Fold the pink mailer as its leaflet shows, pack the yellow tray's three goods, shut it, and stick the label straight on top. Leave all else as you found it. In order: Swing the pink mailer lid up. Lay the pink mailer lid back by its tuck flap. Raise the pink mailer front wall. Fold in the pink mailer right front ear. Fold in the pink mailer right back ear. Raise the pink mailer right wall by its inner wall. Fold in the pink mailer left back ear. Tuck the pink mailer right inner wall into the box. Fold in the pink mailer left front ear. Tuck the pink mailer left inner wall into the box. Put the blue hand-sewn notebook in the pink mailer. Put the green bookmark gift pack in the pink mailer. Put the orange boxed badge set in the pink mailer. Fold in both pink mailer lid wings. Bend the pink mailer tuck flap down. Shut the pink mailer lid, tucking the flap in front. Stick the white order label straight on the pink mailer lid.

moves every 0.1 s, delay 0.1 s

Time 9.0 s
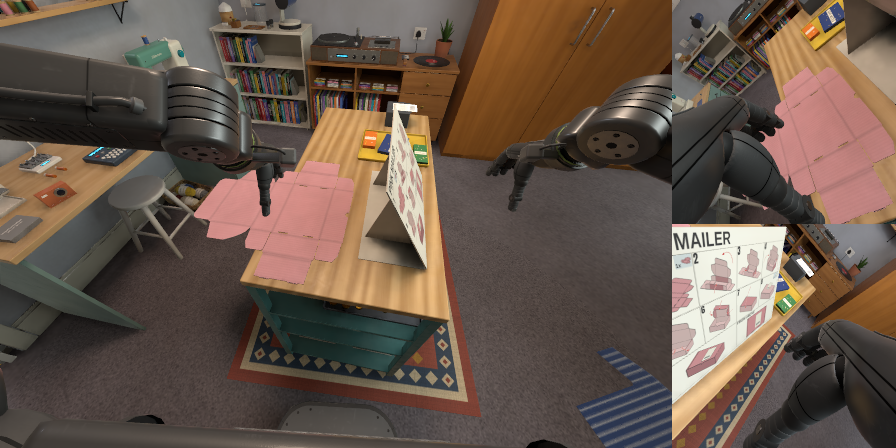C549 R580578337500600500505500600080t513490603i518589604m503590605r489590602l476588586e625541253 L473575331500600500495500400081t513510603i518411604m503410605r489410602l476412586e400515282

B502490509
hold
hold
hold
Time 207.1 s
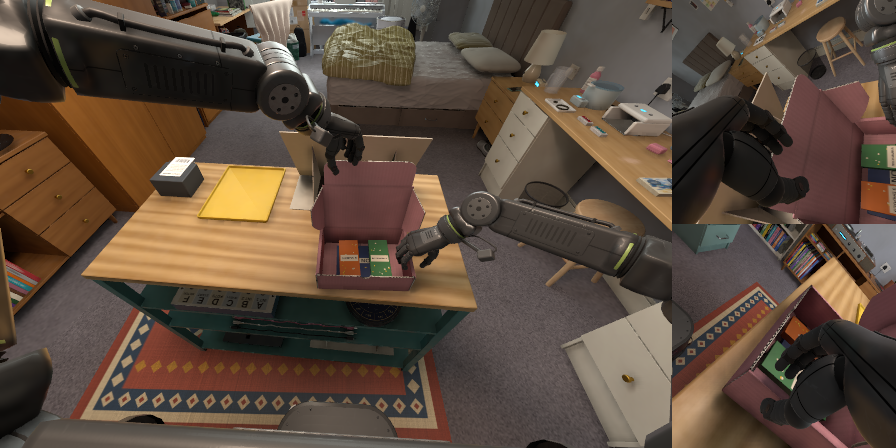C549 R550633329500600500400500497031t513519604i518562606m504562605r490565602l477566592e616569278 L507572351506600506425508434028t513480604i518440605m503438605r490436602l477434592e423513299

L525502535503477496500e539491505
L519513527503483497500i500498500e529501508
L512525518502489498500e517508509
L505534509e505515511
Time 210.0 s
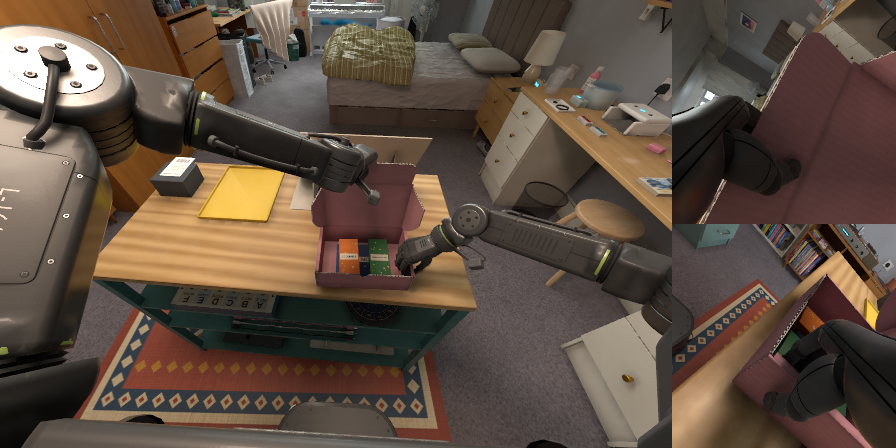C549 R549640330500600500400500497012t513526605i518551606m504551606r490549603l477556592e614573280 L517592365500589545445537426001t515466602i517452603m503453602r490451602l477449592e439529312

Rt500505500m500501499r500500499l500494500 L500509511527501499500t500482491i500510496m500499501e502524507
Rt500503500l500494500 L500510511527501499500t499488495i501508498m500498502e505526507
Rt500506498i500494499m500495499r500498499l500494499 L500511511527501499500t498493497i501505499m500496502e502533507
Rt501514494i500489497m500493498 L499513511526501499500t497497499i501503500m500496502e497543506
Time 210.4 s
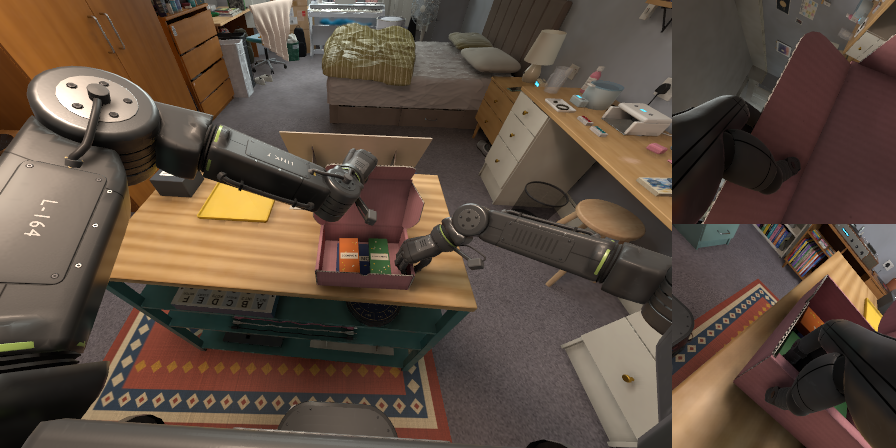C549 R549640330500600500400500497008t513531605i518552605m503551605r489549602l477549592e614573280 L517593369501573568445557439000t515465602i516452604m504454602r490453602l477451592e439537314

Rt502520490i499486495m500491497l501498499e503495498 L498514512526500499500t497499500i501502500e495551504
Ri499488496r501497499e504493497 L498515512526500499500t496501500i501501500m500497501e494556502
Rt502519491i499488496 L498515511527500499500t496502501i501500500e495558499
L498516510527500499500t497503501e497557496
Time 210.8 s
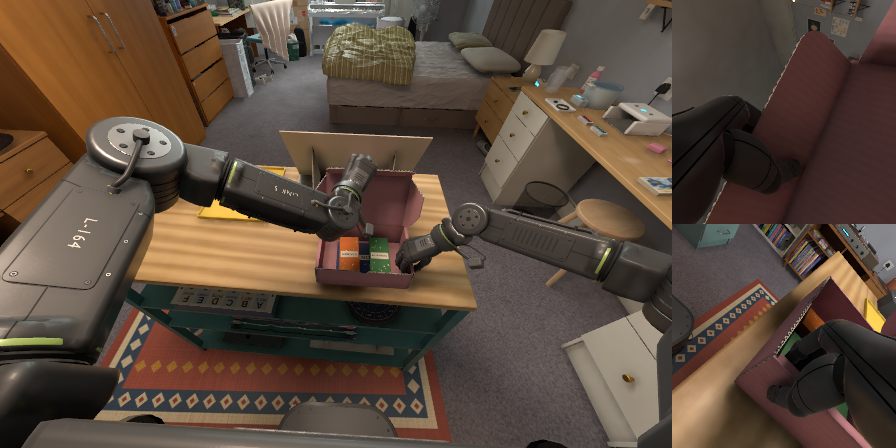C549 R549639330500600501400500497004t513533604i517550605m503549605r489548602l476546592e614572280 L518595372503552586446573458004t514467603i518451605m504450604r490453602l477451592e439552316

L497517510527500499500t497501500e499555493
Rt502519492 L498517510527500500500t499500500e503553491
L498517509525499500500e505548489
L498514507518499500500t500498499i499502500e504534491
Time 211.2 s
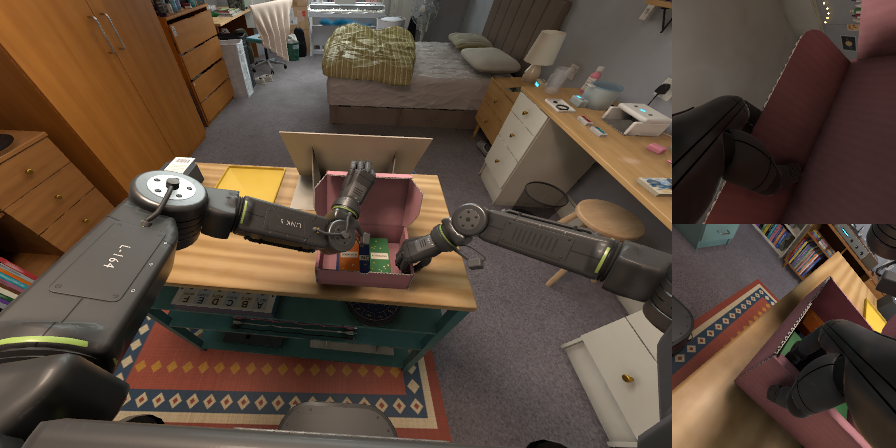C549 R549640330500600500400500497004t513532604i517550605m503549605r490548602l477546592e614572280 L518598375504525597447583481008t512470604i518449605m504449605r490453602l477451592e439570314

L498509504t500497499e500519494
L498503501498500501500t501498499i499503499e489506497
L498498498488500501500e480501497
L497494496482500501500e475498497
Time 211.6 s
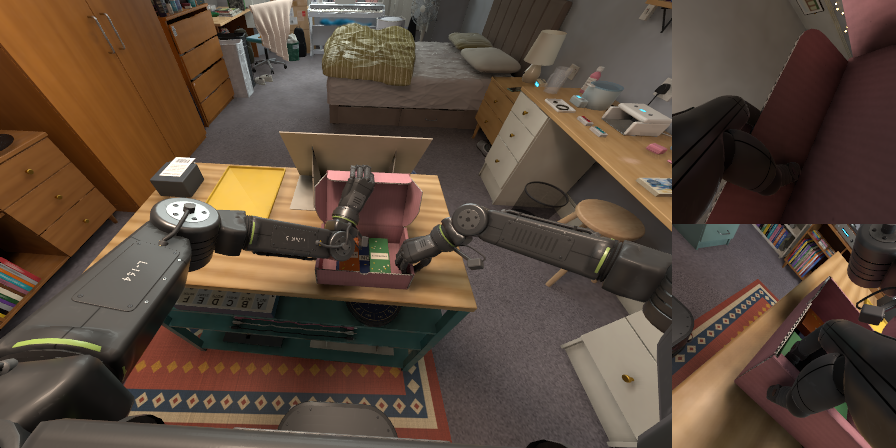C549 R549640330500600500400500497004t513532604i517550605m503549605r490548602l477546592e614572280 L518600376503511599447585492007t512468603i517449605m504449605r490453602l477451592e441579312

L498492494479500501500t501497499i500504499m500501500
L498491494478500501500t501494498i500506498
L499491493478500502500t501493498m500502499
L499491493478500501500t500495498
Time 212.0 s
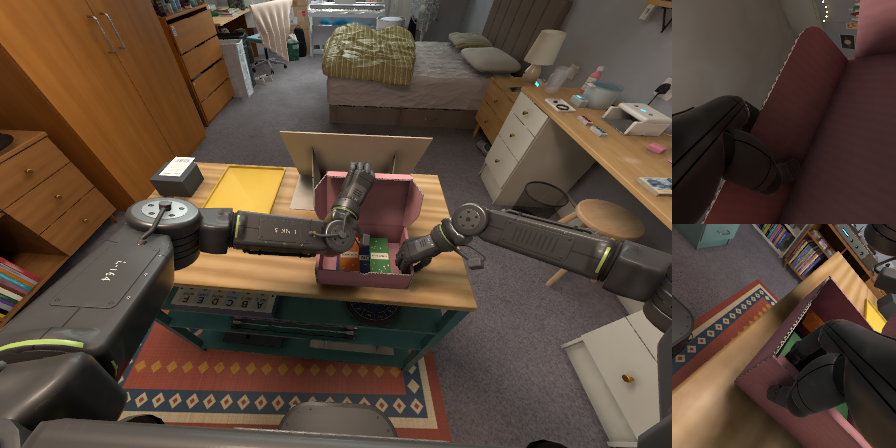C549 R549640330500600500400500497004t513532604i517550605m503549605r490548602l477546592e614572280 L518597373503532595447581474004t513466602i517450605m504449605r490453602l477451592e434577311

L499490490478501501500i500505499l500501500
L499483483480501501500t499496499r500501500e487476502
L499476473484501501500i500504499e487474502
L498469463490500501500i500503499m500500501e490474502
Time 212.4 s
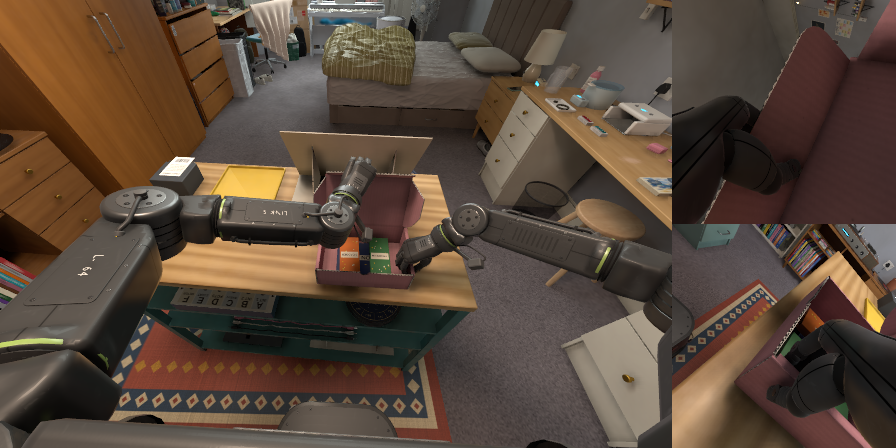C549 R549640330500600500400500497004t513532604i517549605m503548605r490548602l477546592e614572280 L517594369503554584446571456003t514467603i517451605m504451604r490453602l477452592e430572312

Ri500488495m501493497l499500500 L498467459t498497499i500501500m500499501e493476502
L498474468498500500500t497499499i500499500e495484501
Rr500499500l500499500 Lt497500499
Lt498501500i500499500m500499500
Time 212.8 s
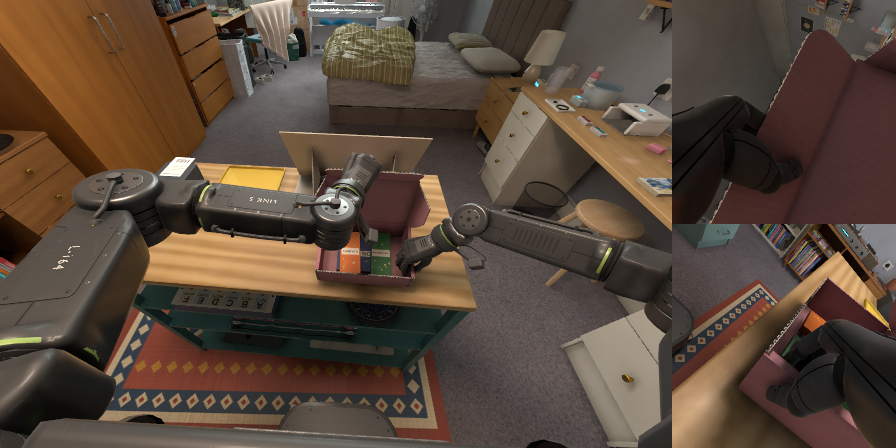C549 R549639330500600501400500497004t513532604i518549605m503548605r490547602l476546591e614572280 L517584357502561579445567450005t514468603i517451605m504450605r490454602l477452592e428565313

Lt499500500l500501500
Lt501497500i500503500m500501500
Lt501495499i500504499
hold
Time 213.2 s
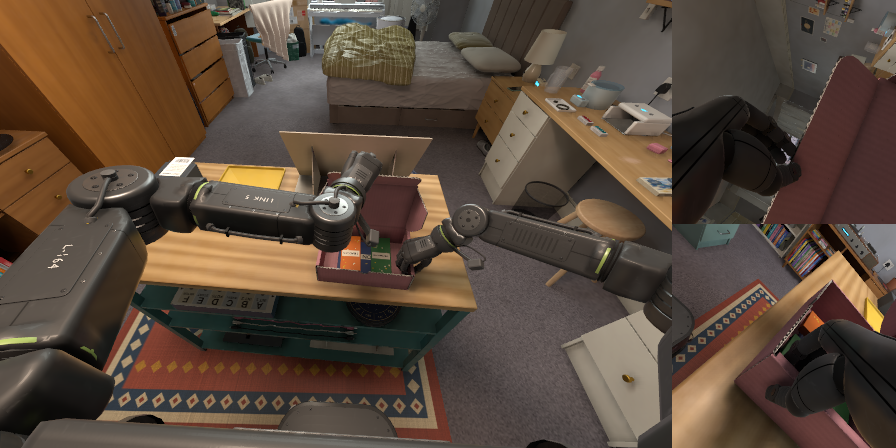C549 R549640329500600500400500497004t514532604i518549605m504548605r490547602l477545591e614572280 L517583355502562579445567449006t513469603i517450605m503449605r490454602l477453592e427564312

Rt500515494i499491497m500495498 L499501501t500498499i500502499
Rt500505498i500497499m500498499 L498497497498503500500t500499500i500501500
Rt500499500i500501500m500501500r500501500l500501500 L497492494496507499500t500501500i500499500m500499500r500499500l500499500
Rt500499500i500501500m500501500r500502500l500502500 L495490495493512498500t500502500i500498500m500498500r500498500l500498500
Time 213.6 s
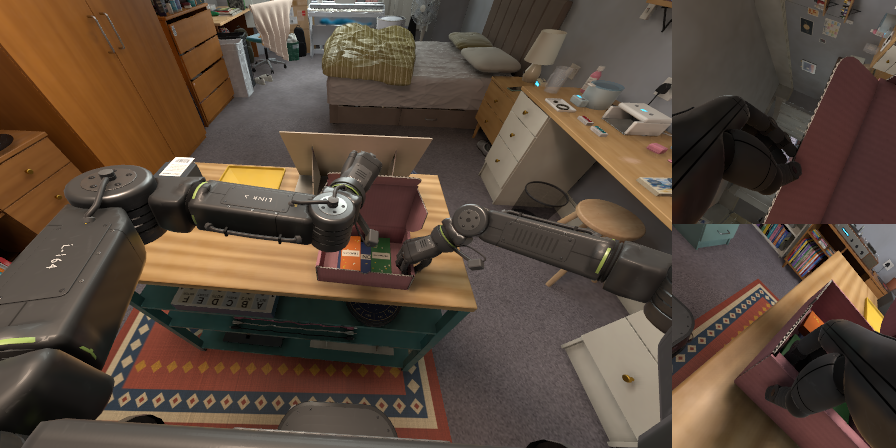C549 R549640329500600500400500497005t514531604i518550605m503548605r490547602l477545591e614572280 L517582354504562578445566450005t513468604i518451605m504451605r490454602l477453592e427564312

Rt500499500i500502500m500502500r500503500l500503500 L494491499491516497500t500506500i500494500m500494500r500493500l500494500
Rt500498500i500502500m500503500r500503500l500503500 L493492503490519496500t499512501i500489501m500489501r500487500l499487500
R500498502t500494500i500506500m500506500r500507500l500506500 L492492504489521495500t499517501i500485501m500485501r500483500l500483500e465483485
R500481503499503500500t499488500i500511500m500511500r500509500l498514500 L492492505489522495500t500519501i500483500m500483501r500481500l498481500e468480485
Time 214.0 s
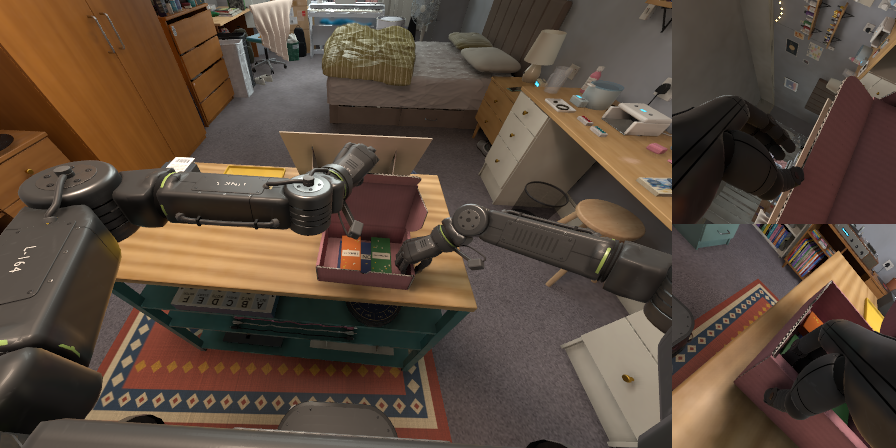C549 R549640330500600500400500497011t514528604i518552605m503551605r490550602l477548591e614572280 L516579353518569570438564454021t513476604i518443606m503442605r490445602l477444592e419560310

R503462504500507500500t499484500i500515500m500515500r500514500l500518501 L492492505488522495500t500520501i500482500m500482500r500480500l499482499
R513450503500512501500t499482500i499517500m500516500r500517500l498520501 L493492505488522495500t500519500i500483500m500483500r500483500l500484497
R525449502501516503500t500482500i499518500m500518500r500519500l499518499 L493492505488522495500r500488500l501490497
R537455501501519505500t500483500i499516500m500516500r500516500l501515496 L493492505489522495500i500495499l501494498
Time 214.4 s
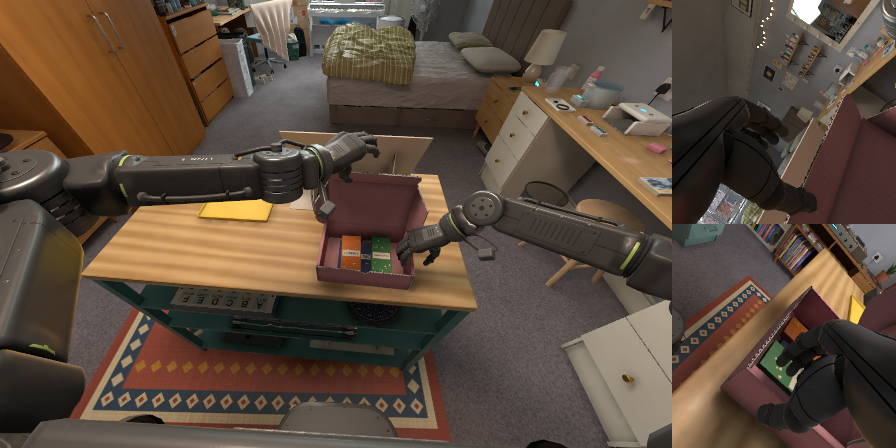C549 R552628330500600501400500506046t513511605i518570606m503568605r490567602l475570593e617568277 L514576354537576554431561462066t512499605i518421606m503421606r490422602l476421590e410554305

R545463501502521506500i500509500m500511500r500512500l502510496 L494492505489522495500
R548468503502521506500 L493492506488521495500
R545471507502521506500 L490492507488520496500
R532472518502521506500 L478496510487516501500
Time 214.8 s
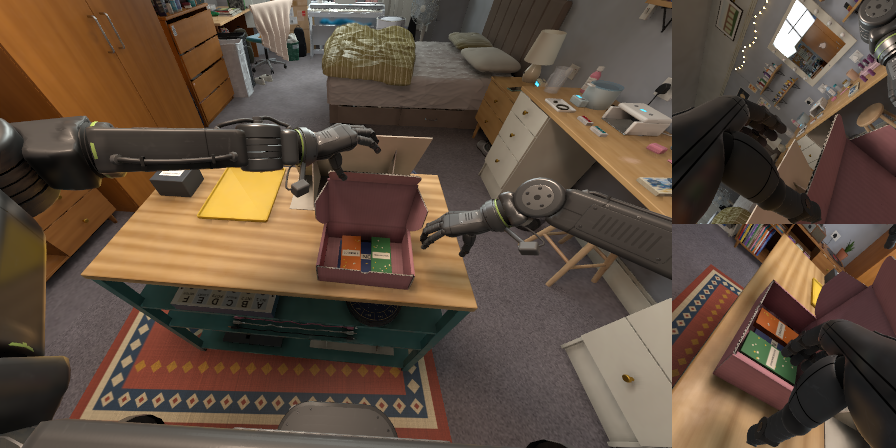C549 R565615331494600504404493528073t513497604i518582606m503581605r490582602l477582589e625562265 L513574354552579533426561472073t512504605i518419605m503418606r490418602l477419589e408541303

R517473531503522506500 L464502512487512507500e518436484
R500475543503521506500 L450509514488505514500e511449481
R487477552503520506500 L442515514489500519500e503462481
R479477556503519506500 L439520513491496522500e498472482
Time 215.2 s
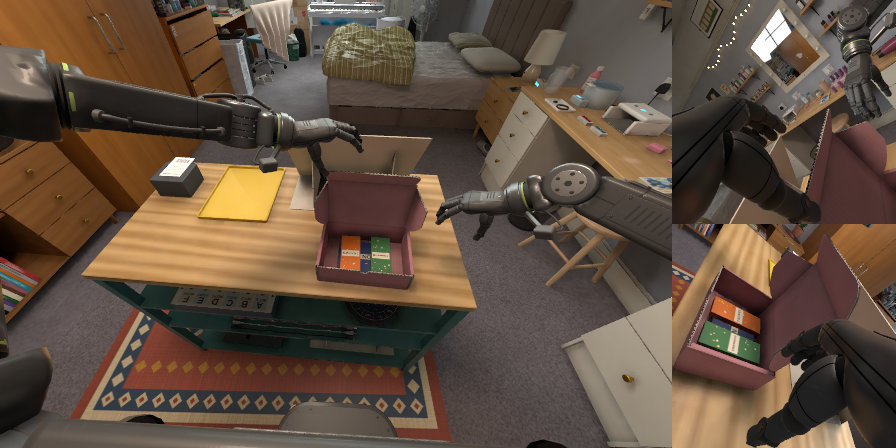C549 R570606340488599509414485550073t513496604i518582606m503582605r490582602l477582589e626560261 L502575357549586516418552474073t512504605i518418605m503418606r490418602l477419589e414522300

R475478557503519505500 L443524514492494523500e494483486
R467481551503516504500 L461532519493491520500e501495497
R461486541502513503500e483490530 L483541525494487516500e511505509
R468492527e488491520 L508548530496485510500e520514519
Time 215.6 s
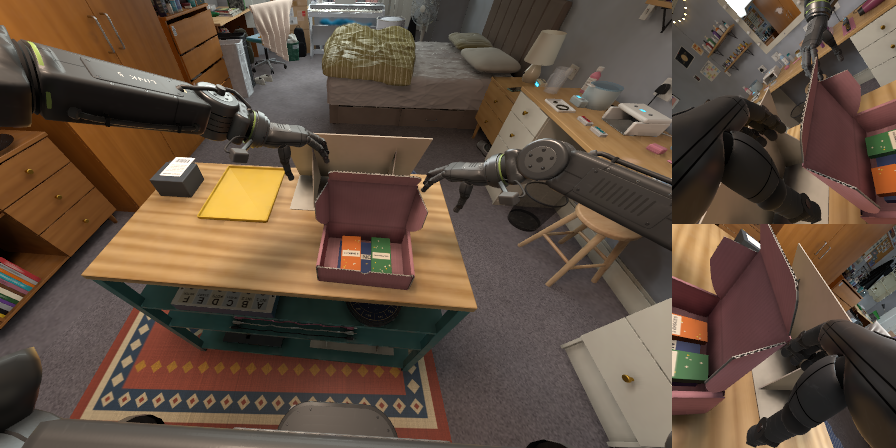C549 R562599357485598514427479565073t513496604i518582606m503582605r490582602l477582589e621559273 L485583361528596510411529464073t512504605i518418605m503418606r490418602l477419589e415517297

R481497515 L524548530498484506500e526518523
L524536522500488502500e520514517
R498501503 Le511505507
L507509505
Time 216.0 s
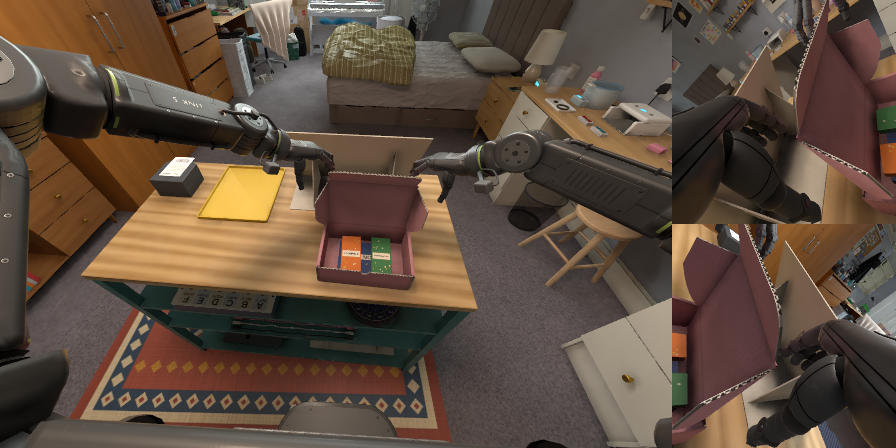C549 R556597361484598515430478568073t513496604i518582606m503582605r490582602l477582589e617558278 L490596369519598510416522450073t512504605i518418605m503418606r490418602l477419589e423523304

hold
hold
hold
hold
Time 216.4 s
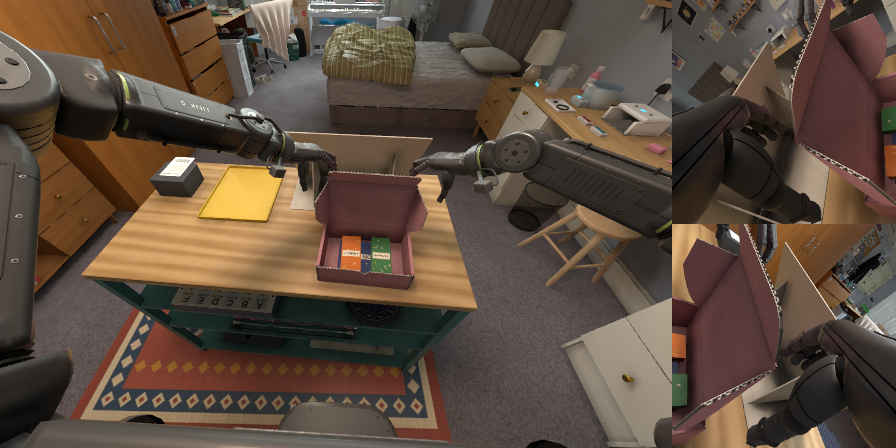C549 R555597362484598515430478568073t513496604i518582606m503582605r490582602l477582589e617557279 L491597369519597512417523449073t512504605i518418605m503418606r490418602l477419589e425524305

hold
R501502502 L501502501
hold
hold
hold
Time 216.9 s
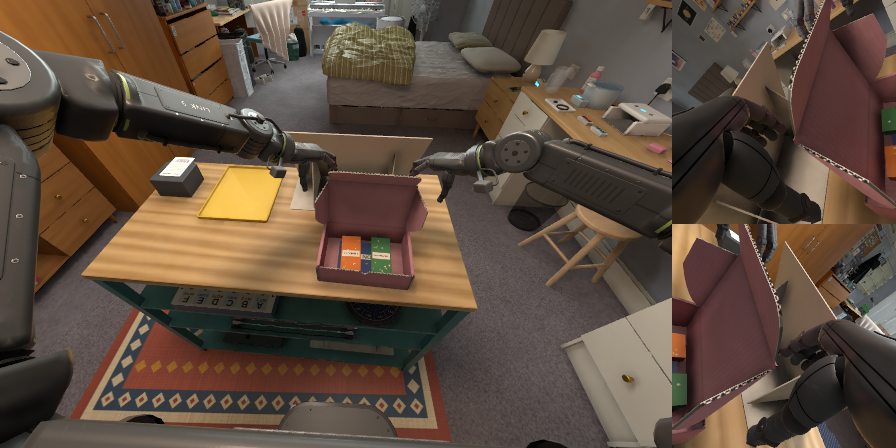C549 R556597362484598515430478568073t513496604i518582606m503582605r490582602l477582589e617558279 L491597369519597512417523449073t512504605i518418605m503418606r490418602l477419589e425524305

hold
R492505498 L506505496
R485509493 L512509491
R479512490 L517512486
R477513489 L518513484
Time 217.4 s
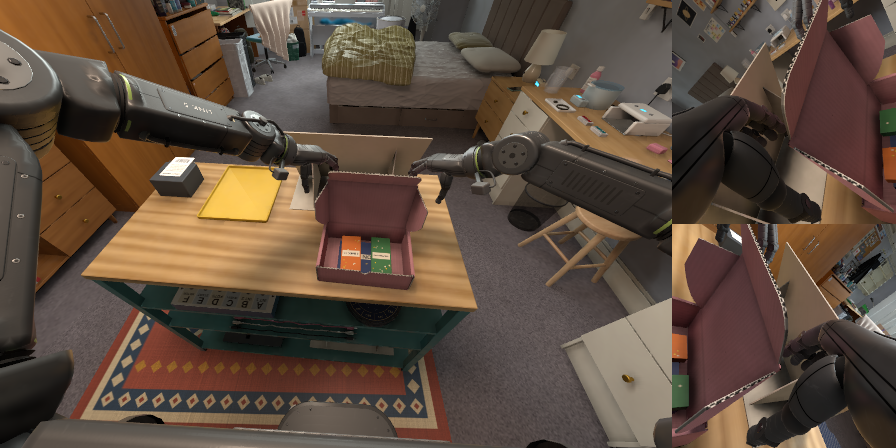C549 R554598361484598515430478568073t513496604i518582606m503582605r490582602l477582589e617558279 L493598368519597512417523449073t512504605i518418605m503418606r490418602l477419589e425524306

R479513489 L517512485
R482512489 L515512486
R485511489 L513512486
R486512488i500500499 L511512486
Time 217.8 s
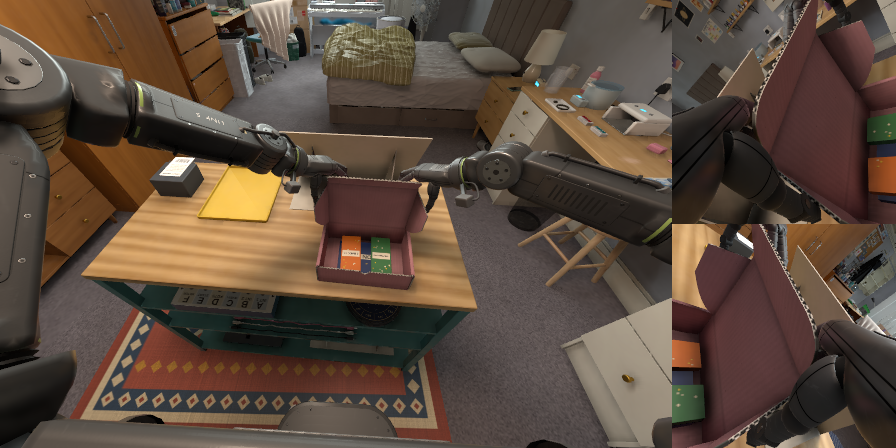C549 R547602357484598516430478568073t513496604i518582606m503582605r490582602l477582589e617558279 L499601363519597512417523449073t512504605i518418605m503418606r490418602l477419589e427524306

R488512488 L509512485t501499500
R489513488 L507513485
R491517486t501501500e506499492 L505517484t502498500
R492522484e506502491 L504522483
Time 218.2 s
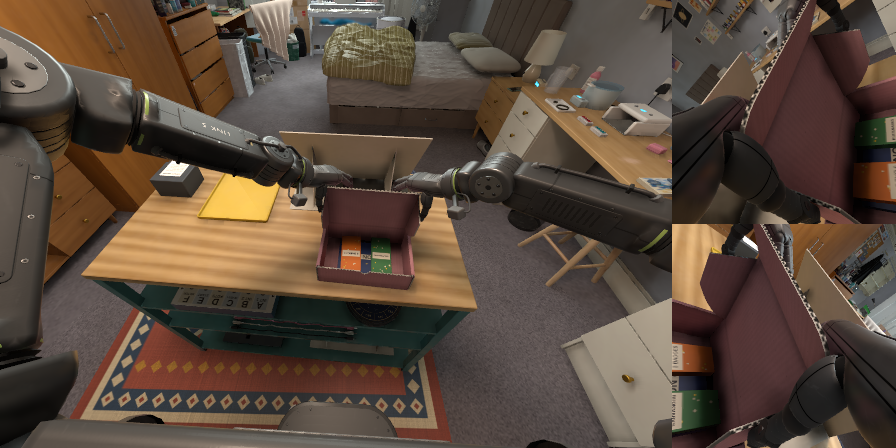C549 R544605353484597516431477568074t512495604i517583605m503582605r490582602l477582589e617559279 L501605358520597512417523449074t511505604i517418605m503418606r490418602l477419589e426526307

R493527484499500499500t502502501i502498501 L503527482i501501501
R494531485t502503501i503496502 L502531484t502497501
R498532487i503495502 L499531487t502498501
R500536489498500498500i503492503 L498535488t502498501i503506502
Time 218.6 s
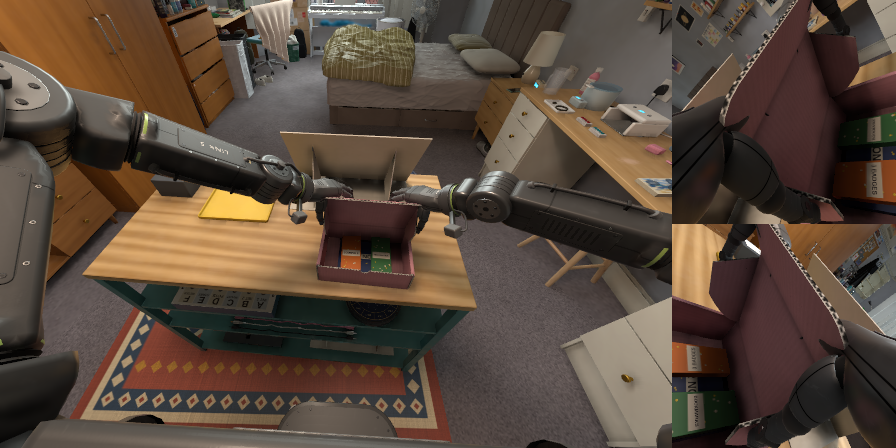C548 R542610348482597518431475568076t512496604i515587604m503582605r490582602l477582589e619561277 L502610353522597513418525449076t512504604i516413604m503418606r490418602l477419589e423531309

R503534496502503501500t501503501i504501500 L497536492t501495501i504500501
R506528500507506506500t500511501i503497501m500496500 L497532494t500482501i503506502m500504500
R508522502511509510500t499520501i501494502m500494500 L497522495t500469499i502515503m500509500
R507519502513510511500t500522500i499489502m500493500 Lt500470497i500521504m500513500
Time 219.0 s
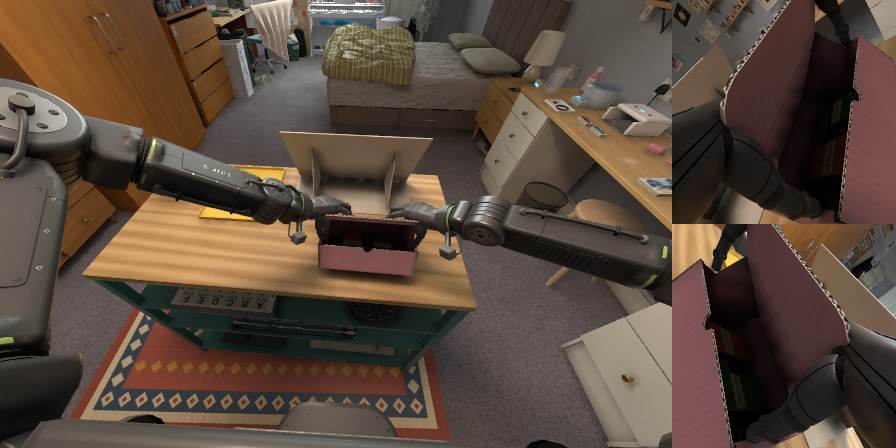C549 R543619344481596521434471570074t513499605i517590603m503582605r490582602l477582589e620566273 L501619348521597513418525449074t513499605i517408603m503416605r490418602l477418589e420538309

R506518503512510510500t500514500i499490502m500491500 Lt501479497i500512502m500506500
R506519503511508508500t501500500i500499500m501498500 Lt501481493i500521501m501517498r500505500l500504502
R505520503507506506500t500491500i500504499m501501500 Lt500490497i501517501m501515499r500511500l500509503
R504519503t500488500i500506498 Lt499496498i501513500m501511499r500515500l500513502
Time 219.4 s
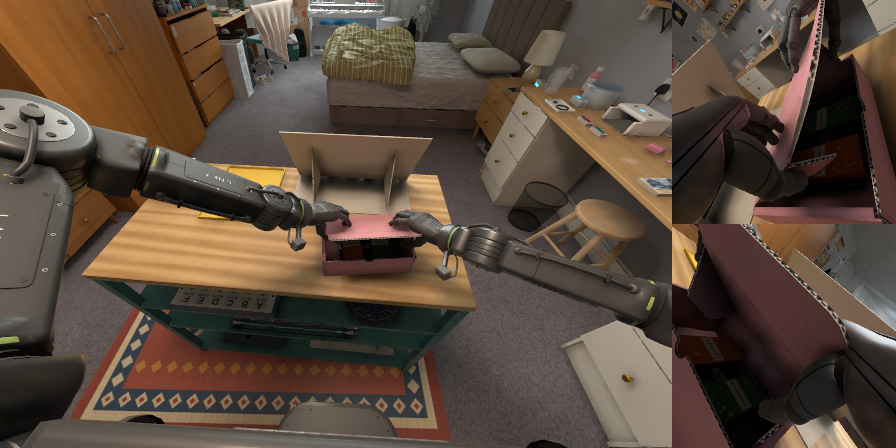C549 R544623345472589537446454570050t513517606i517583605m503578605r490582602l477582589e621578265 L500622347520597513417524449042t514477604i517418605m503425605r490419602l477419589e420540309

R503515503t500489499i500505498m500500501 Lt498500500i501507500
Rt500491500i501504499m499498501 Lt498501500i501504500m500503500
Rt500493500m499497501 Lt498501499i501502500
Rt500499500i501499500m499493500 Lt499500499i500501500m500500501
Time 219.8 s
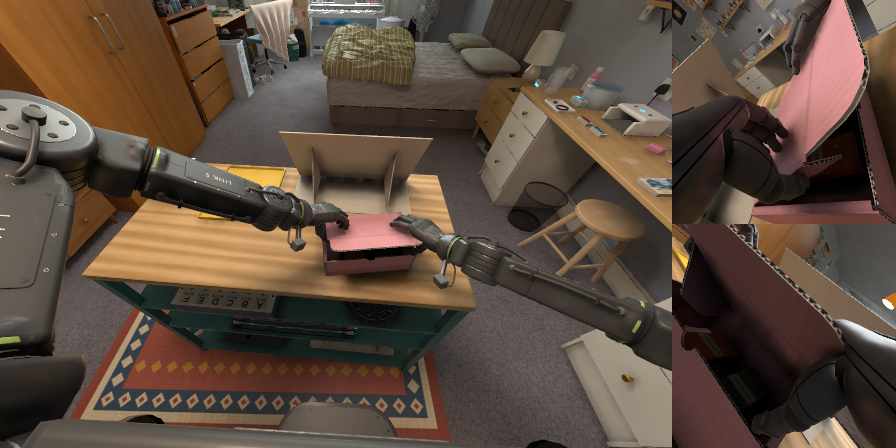C549 R545627345470586541450449570069t513505605i517589603m504585605r490582602l477582589e621583262 L500622347520597512417523449038t514481605i517426605m504435605r490433602l477432592e420540309

Rt500506500i500494502m500489500 Lt500500499
Rt501513499i500491502m500487500 Lt500499500i500500501m500499500
Rt501513500i500491503m500486501 Li500499500
Rt501510498i500490503m500488500r500496500l500497501 Lt500506500i500504500m500495500r500496500l500496500
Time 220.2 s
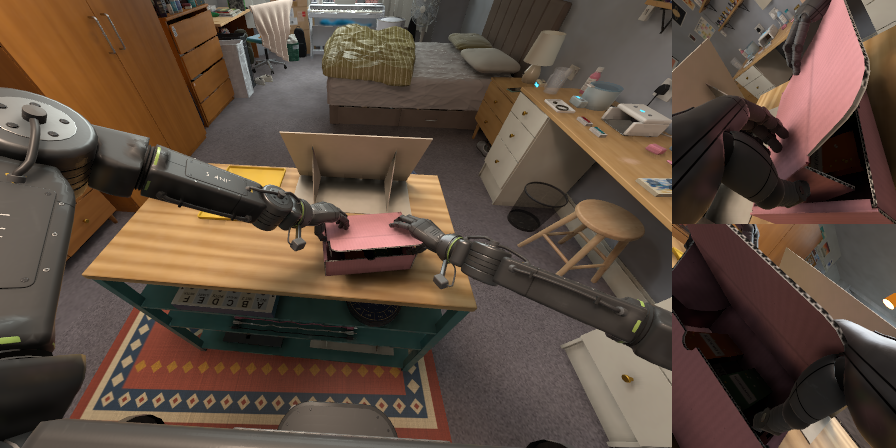C549 R545627345470586541450449570063t512510606i518587604m504583605r490582602l477582589e621583262 L500622347520597512417523449043t512486604i517426605m504434605r490434602l477432591e420539309

Rt500503498m500488500r500492500l500493503 Lt501512500i500499500m500490500r500490500l500491500
Rt499497499i500496502m499490500 Lt501519499i500493500m500486500r500485500l500488498
Rt499493500i499499500m499492500 Lt501514500i500491500m500488500r500488500l500491497
Rt499492501i499501500m499493500 Lt500506500l500494498
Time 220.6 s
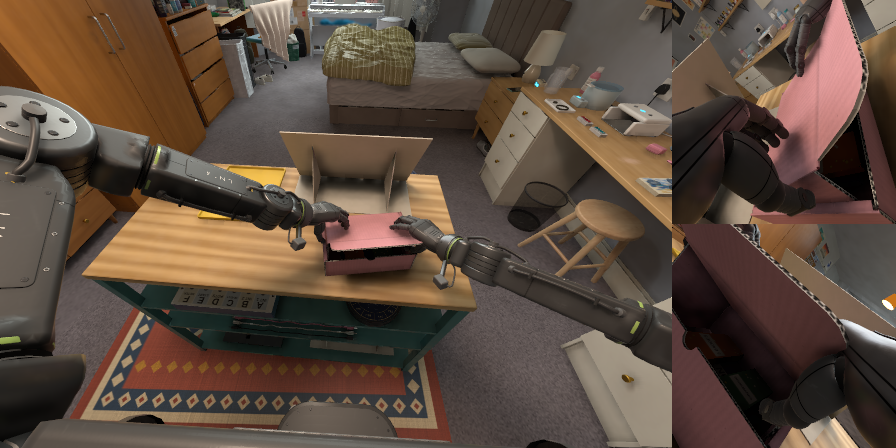C549 R545627345470586542450449570051t513518604i518583606m504579605r490576602l477576591e620584262 L500622347519597512417523449060t513498605i517424606m503425605r490424603l477423591e420539309

R501503503t500493500i500501499m500494500
R504496503499501499500t500494500i500502499
R508487504500500500500
R512482506501499500500t500497500
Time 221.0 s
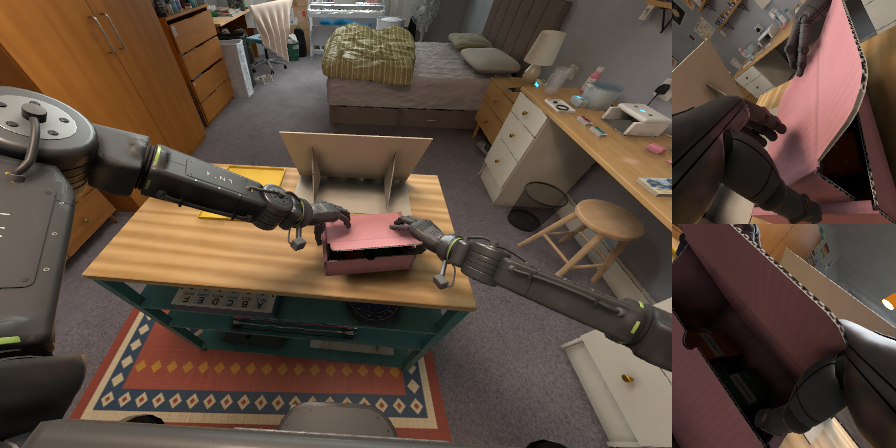C549 R545627345470586541450449570060t512509605i518584606m504579605r490575602l477576592e621583262 L500622347519597512417523449073t513504604i517419606m503418605r489418602l477418589e420539309

R514481510501496500500
R514486516500493500500i500502499
R511492523499490500500t501492500i500498499m500505500r500505500l500505498 Li501500500
R506501528498490499500t501490500i500500499m500509500r500508500l500507497
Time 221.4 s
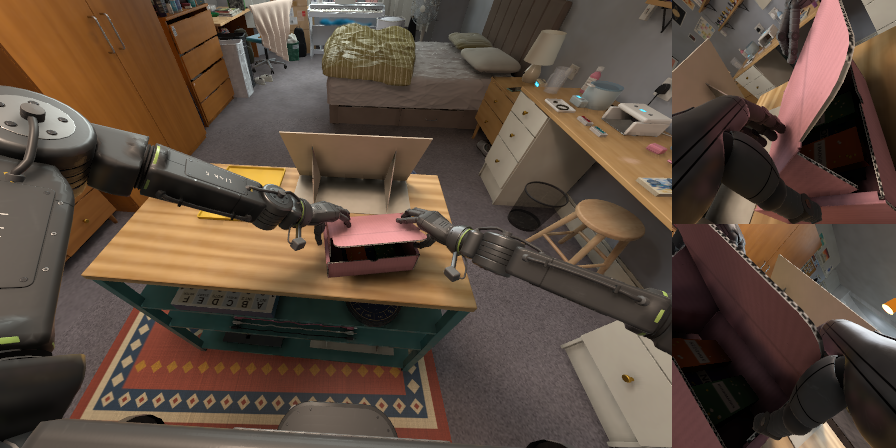C549 R549621347468585541447448567059t512506605i518582606m504574605r490574602l477576592e623576263 L500622347519597512417523449074t513504604i517418605m503418605r489418602l477417588e420539309

R502505526499492499500t499490500i500501499 Li501501500
R500505517499495499500t498493499i500504498
Ri500504498
R500502503t500501500i500504498 Li501503501
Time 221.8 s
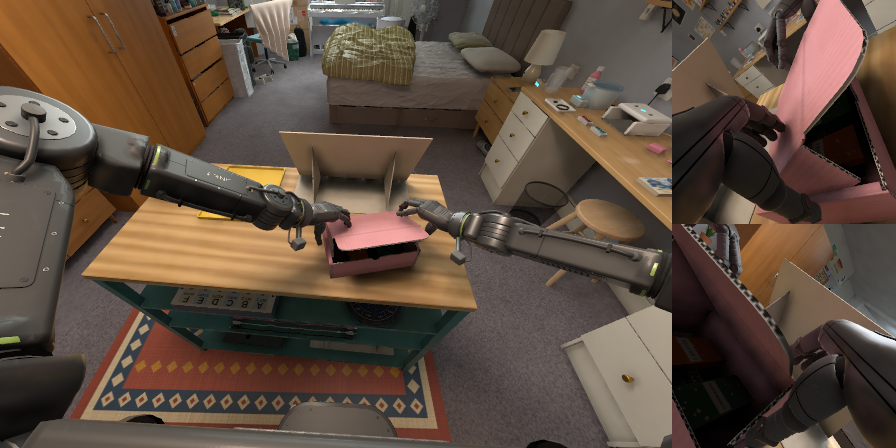C549 R550621354465586537441449562073t513494604i517578607m504582605r490582602l477581589e620565273 L500622347519597512417523449074t513504604i517416605m503418605r489418602l477417588e420539309

Rt500503500i500504498
Ri500503498
Ri501503498
R500501502i501503498 Li501503501
R500501503i500504498
